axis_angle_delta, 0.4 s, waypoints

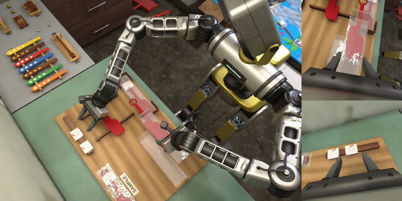R 667 -259 66, 70 4 -71, 6 -100 0, 61. L 431 5 92, 2 -50 -87, -100 -5 0, 62. Base. Camera 713 214 1065, -31 -35 -88, -80 60 4

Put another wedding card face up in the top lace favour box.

right position: 3.1 0.2 -3.4; rotation: -0.34 -0.59 -0.73 0.8
left position: 0.0 0.0 0.0; gripper: 5.8
base: 0.0 0.0 0.0
